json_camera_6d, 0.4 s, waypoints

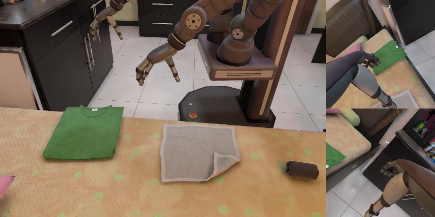R -273 -351 1195, 0 80 59, -100 2 -2, 114, tips 15 -24 137, 21 109 141, 4 109 141, -13 110 136, -28 111 118. L -12 -108 899, 0 80 59, 100 -2 2, 114, tips 15 24 137, 21 -109 141, 4 -109 141, -13 -110 136, -28 -111 118. Camera 690, 0 -81 -59
{"right": {"position": [-0.273, -0.351, 1.195], "rotation": [0.028, 0.594, -0.804, -1.000, 0.017, -0.022], "gripper": 0.114, "thumb": [0.015, -0.024, 0.137], "index": [0.021, 0.109, 0.141], "middle": [0.004, 0.109, 0.141], "ring": [-0.013, 0.110, 0.136], "little": [-0.028, 0.111, 0.118]}, "left": {"position": [-0.012, -0.108, 0.899], "rotation": [-0.028, -0.595, 0.804, 1.000, -0.018, 0.021], "gripper": 0.114, "thumb": [0.015, 0.024, 0.137], "index": [0.021, -0.109, 0.141], "middle": [0.004, -0.109, 0.141], "ring": [-0.013, -0.110, 0.136], "little": [-0.028, -0.111, 0.118]}}

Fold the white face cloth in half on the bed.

{"right": {"position": [-0.258, -0.333, 1.185], "rotation": [0.164, 0.593, -0.789, -0.986, 0.093, -0.135], "gripper": 0.080, "thumb": [0.015, -0.003, 0.139], "index": [0.021, 0.088, 0.141], "middle": [0.004, 0.088, 0.141], "ring": [-0.013, 0.089, 0.136], "little": [-0.027, 0.092, 0.121]}, "left": {"position": [-0.010, -0.093, 0.888], "rotation": [-0.187, -0.581, 0.792, 0.982, -0.111, 0.150], "gripper": 0.080, "thumb": [0.015, 0.004, 0.139], "index": [0.021, -0.088, 0.141], "middle": [0.004, -0.088, 0.140], "ring": [-0.012, -0.089, 0.136], "little": [-0.027, -0.093, 0.121]}}
